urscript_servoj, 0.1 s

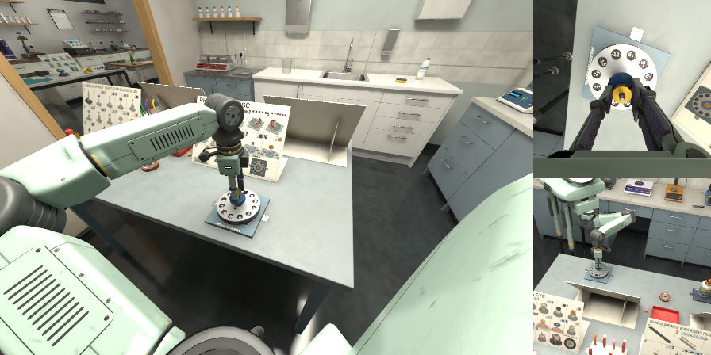R joints -33 112 77 111 65 93 -135, 612 -195 102, 0 0 -100, 81 -59 0, 28. Torso joints 614. Base. Head -34 40. Camera 226 -48 493, 63 -43 -64, -56 -83 0
servoj([-0.5801, 1.9476, 1.3499, 1.9333, 1.1401, 1.6314, -2.3521])
rq_move(196)
set_torso([0.614])
set_base([0.000, 0.000, 0.0000])
set_head([-0.6001, 0.7004])

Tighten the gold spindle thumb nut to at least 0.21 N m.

servoj([-0.5674, 1.8940, 1.3180, 1.9354, 1.1770, 1.6797, -1.9733])
rq_move(255)
set_base([0.000, 0.000, 0.0001])
